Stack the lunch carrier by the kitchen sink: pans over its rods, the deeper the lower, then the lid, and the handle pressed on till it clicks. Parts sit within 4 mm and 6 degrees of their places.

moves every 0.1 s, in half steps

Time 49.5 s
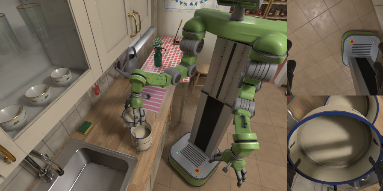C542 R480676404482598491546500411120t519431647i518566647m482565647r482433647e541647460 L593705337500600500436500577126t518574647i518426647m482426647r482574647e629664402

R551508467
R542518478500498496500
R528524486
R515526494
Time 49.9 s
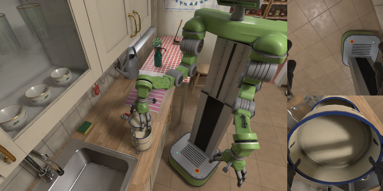C542 R488681399484598492547500412120t519431647i518566647m482565647r482433647e544649458 L593705337500600500436500577126t518574647i518426647m482426647r482574647e629664402

R506522501
R502514504
R501504503
hold
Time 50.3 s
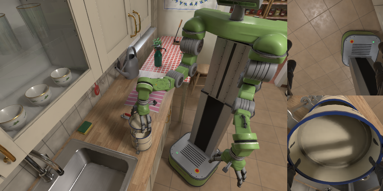C542 R488683399484598492547500412120t519431647i518566647m482565647r482433647e545651458 L593705337500600500436500577126t518574647i518426647m482426647r482574647e629664402

hold
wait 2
R500498504
hold
R500498504
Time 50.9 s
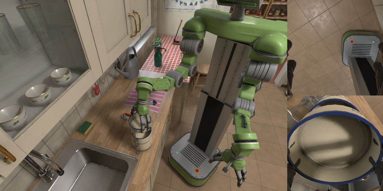C542 R488683399485598492547500412120t519431647i518566647m482565647r482433647e544651458 L593705337500600500436500577126t518574647i518426647m482426647r482574647e629664402

Rt499515504i500469503
R502498504
hold
R502500504
R501502503500502500500
R501506503
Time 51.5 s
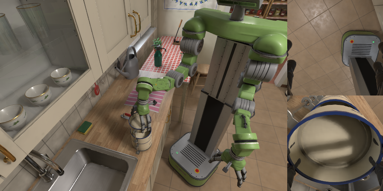C542 R488684399485598492546500411120t519431647i518566647m482565647r482433647e545652458 L593705337500600500436500577126t518574647i518426647m482426647r482574647e629664402

R502508501
R502512501
R501512503
R501508503
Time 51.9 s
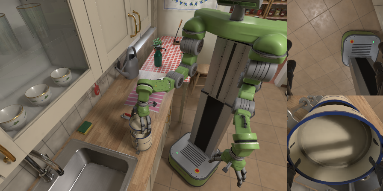C542 R488687399485598492546500411120t519431647i518566647m482565647r482433647e545653458 L593705337500600500436500577126t518574647i518426647m482426647r482574647e629664402

R502502504
hold
hold
R502520501
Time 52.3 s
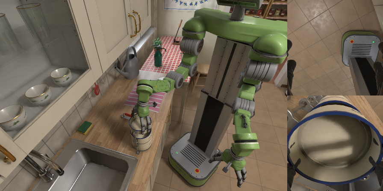C542 R488687399485598492546500411120t519431647i518566647m482565647r482433647e545654459 L593705337500600500436500577126t518574647i518426647m482426647r482574647e629664402

R502542501
R502544501
R501530503
R501520503
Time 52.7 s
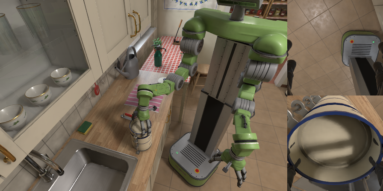C542 R488695399485598492546500411120t519431647i518566647m482565647r482433647e546658459 L593705337500600500436500577126t518574647i518426647m482426647r482574647e629664402

R502516504
hold
hold
hold
Rt500512503i500477503m500478503r500525503
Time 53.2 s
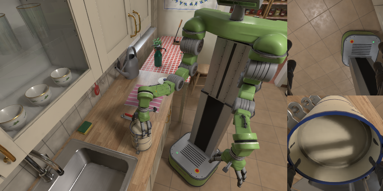C542 R488697399485598492546500411122t519430647i518567646m482566647r482432646e546660460 L593705337500600500436500577126t518574647i518426647m482426647r482574647e629664402

R501498503t500504501i500492502m500493502r500508502
Rt500499500i500501500m500501500r500499500
Rt500499500m500501500r500499500
Rt500498500i500501500m500501500r500498500
R501494503t500498501i500501501m500501501r500498501
R501480503t500495499i500506500m500506500r500494500
R501464503t500490495i500513496m500513496r500490496
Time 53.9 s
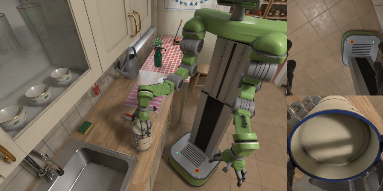C542 R488695399485598492546500411126t519424646i518574646m482572647r482426646e546659460 L593705337500600500436500577126t518574647i518426647m482426647r482574647e629664401

R501444503t500489493i500514494m500514494r500488494
R501434503t500493495i500509494m500510494
R502440501i500504497
R502456501
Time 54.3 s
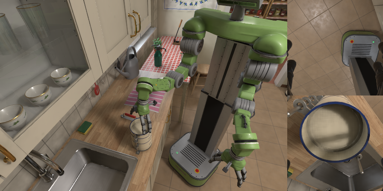C542 R488683399484598491546500411126t519415640i518584641m482584641r482416641e545652458 L593705337500600500436500577126t518574647i518426647m482426647r482574647e629664401

R502474501
R501486503
hold
hold
R501498503
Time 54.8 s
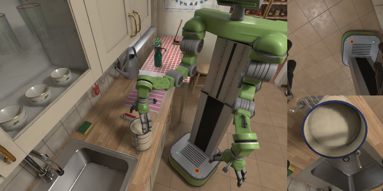C542 R488681399485598492546500411126t519415640i518585640m482584640r482416641e544650458 L593705337500600500436500577126t518574647i518426647m482426647r482574647e629664401

hold
R501494503t500503502i500497502m500498501r500504502
R501480503t500509506i500491506m500492505r500510506
R500462509499498502500t500512506i500487506m500489506r500513506
R493454528498490503500t500511504i500487504m500490505r500512504
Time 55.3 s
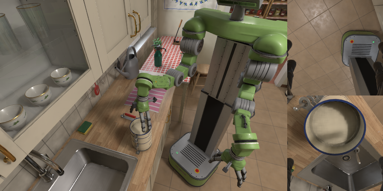C542 R488677399484598491546500411126t519423645i518577645m482578644r482424645e544648458 L593705337500600500436500577126t518574647i518426647m482426647r482574647e629664402

R486460554498482503500t500508502i500487502m500490503r500512502e499492527
R479470578497476505500i500489500m500490501r500512500e498512540
R475484594496472507500t500503500i500488500m500487500r500511500e504524550
R475504605496470507500t500504500i500489500m500488500r500511500
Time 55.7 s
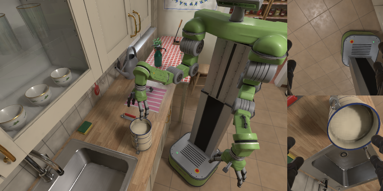C542 R484671413482597486560500420114t519432647i518561647m482564647r482439647e545649466 L593705337500600500436500577126t518574647i518426647m482426647r482574647e629665401

R480520613496468507500t500508500i500488500m500488500r500511500
R486532614495470504500t500510500i500488500m500488500r500511500
R490540611495472504500t500510500i500488500m500488500r500511500
R489544609495472504500t500509500i500488500m500488500r500511500
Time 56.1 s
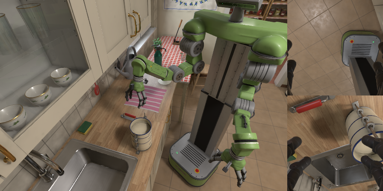C542 R480676435482596478576499435088t519443647i518547647m482549647r482452647e550656479 L593705337500600500436500577126t518574647i518426647m482426647r482574647e629665401

R492548608497472505500t500509500i500488500m500488500r500511500
R493548606495474504500t500509500i500489500m500488500r500512500
R493548606495476504500t500510500i500495500m500490500r500505500
R493550606495476504500t500510500i500496500m500495500r500505500
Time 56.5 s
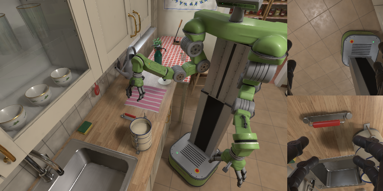C542 R478686457483594471587500450064t519454647i518534647m482536647r482465647e556662488 L593705337500600500436500577126t518574647i518426647m482426647r482574647e629665401

R495550605496474502500t500510500m500496500r500503500
R496552604496474502500i500499500m500499500r500501500
R498550605496476502500t500504499i500491498m500490498r500509498
R502550607496474502500t500502500i500499500m500499500r500501500
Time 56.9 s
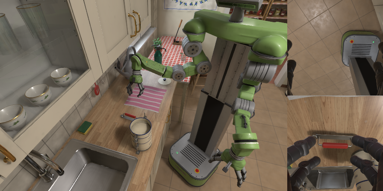C542 R477695476487593465594500465053t519464647i518533647m482533647r482467647e557664493 L593705337500600500436500577126t518574647i518426647m482426647r482574647e629665401

R506548607495474502500t500504499i500496499m500497499r500504499
R513546606495472502500t500503500i500503501m500504501r500497501e480508528 Le500498500
R519542605497472501500r500498500e478502531
R526540604497470501500e479498534
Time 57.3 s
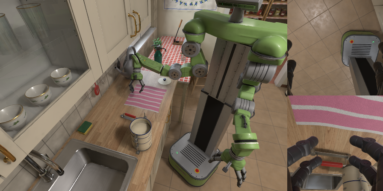C542 R479705497494591458599500484047t519467646i518530646m482530646r482470647e553664499 L593705337500600500436500577126t518574647i518426647m482426647r482574647e629664401

R530536605499470502500m500501500e479490537
R540534603499470502500
R546528602500468500500
R555524598500468500500
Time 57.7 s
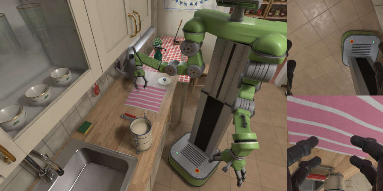C542 R487714521503589455600500508048t519468646i518531647m482532647r482468646e550661507 L593705337500600500436500577126t518574647i518426647m482426647r482574647e629664401

R561520595500468500500
R569516590503468499500
R576510585503466499500e504482530
R582506579503468499500e510494524
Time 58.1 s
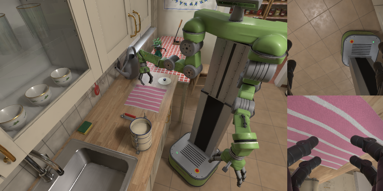C542 R501717540513589457595501530048t519468646i518531647m482532647r482468646e549655515 L593705337500600500436500577126t518574647i518426647m482426647r482574647e629664401

R586502576503468499500e513494521
R587500574504468500500
R588500573504468500500e517492519
R583500568503470499500e515498518
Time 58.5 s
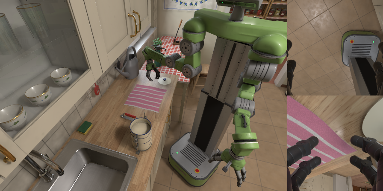C542 R519718556521590462587501550048t519468646i518531647m482532647r482468646e552653519 L593705337500600500436500577126t518574647i518426647m482426647r482574647e629664401

R576500564503474499500e512496519
R567500556503476499500e511496518
R557500549503478499500e511502513
R547500538503482499500
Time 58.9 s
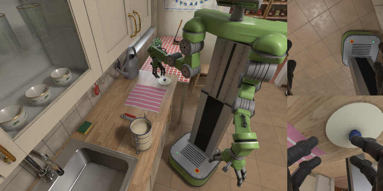C542 R533719568527590466577501564048t519468646i518531647m482532647r482468646e555653523 L593705337500600500436500577126t518574647i518426647m482426647r482574647e629664401

R538498531503486499500
R528498523503490499500
R519498515
R509500508500496500500
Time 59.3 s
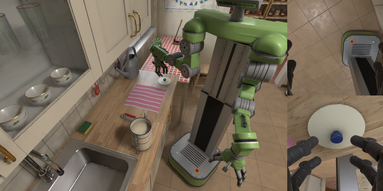C542 R539719573529591469572500569048t519468646i518531647m482532647r482468646e556653524 L593705337500600500436500577126t518574647i518426647m482426647r482574647e629664401

R505500503500498500500
hold
hold
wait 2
R502498497
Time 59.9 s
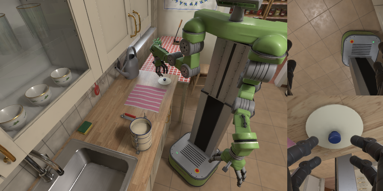C542 R539719573530590470571500570048t519468646i518531647m482532647r482468646e556653525 L593705337500600500436500577126t518574647i518426647m482426647r482574647e629664401

hold
hold
hold
R510514490498500499500
